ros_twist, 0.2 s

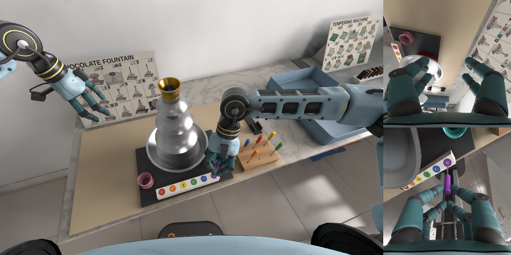R 305 -93 169, -35 11 -93, -27 -96 -1, 7, tips 18 -12 131, 19 12 130, -19 4 130, -19 -7 130. L 483 280 279, 11 -23 -97, 91 42 0, 65, tips 18 40 131, 19 -41 131, -19 -40 131, -19 40 131. Base. Head -3 54. Camera 127 -3 638, 59 -3 -81, -5 -100 0

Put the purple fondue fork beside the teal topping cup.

right_twist: {linear: {x: -0.005, y: -0.001, z: -0.025}, angular: {x: 0.00, y: 0.00, z: 0.00}}
right_gripper: {position: 0.000}
right_thumb: {thumb_x: 0.000, thumb_y: 0.000, thumb_z: 0.000}
right_index: {index_x: 0.000, index_y: 0.000, index_z: 0.000}
right_middle: {middle_x: 0.000, middle_y: 0.000, middle_z: 0.000}
right_ring: {ring_x: 0.000, ring_y: 0.000, ring_z: 0.000}
left_twist: {linear: {x: 0.000, y: 0.000, z: 0.000}, angular: {x: 0.00, y: 0.00, z: 0.00}}
left_gripper: {position: 0.065}
left_thumb: {thumb_x: 0.000, thumb_y: 0.000, thumb_z: 0.000}
left_index: {index_x: 0.000, index_y: 0.000, index_z: 0.000}
left_middle: {middle_x: 0.000, middle_y: 0.000, middle_z: 0.000}
left_ring: {ring_x: 0.000, ring_y: 0.000, ring_z: 0.000}
cmd_vel: {linear: {x: 0.000, y: 0.000}, angular: {z: 0.00}}
head: {pan: 0.00, tilt: 0.00}
